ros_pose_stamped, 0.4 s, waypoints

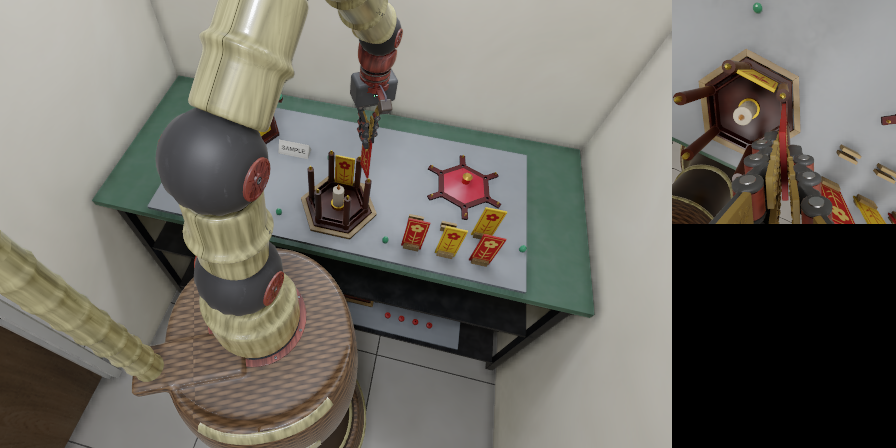R 441 -306 289, 0 0 -100, 9 -100 0, 4. Base. Camera -259 -82 1039, 52 -11 -84, -19 -98 2
pose: {position: {x: 0.4412, y: -0.3063, z: 0.2890}, orientation: {x: -0.999, y: -0.047, z: 0.002, w: 0.001}}
gripper: {position: 0.0039}
base: {forward: 0.0000, left: 0.0000, turn_left: 0.000}

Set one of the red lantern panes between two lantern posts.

pose: {position: {x: 0.4415, y: -0.3070, z: 0.1956}, orientation: {x: -0.999, y: -0.048, z: 0.000, w: -0.002}}
gripper: {position: 0.0000}
base: {forward: 0.0000, left: -0.0001, turn_left: 0.000}
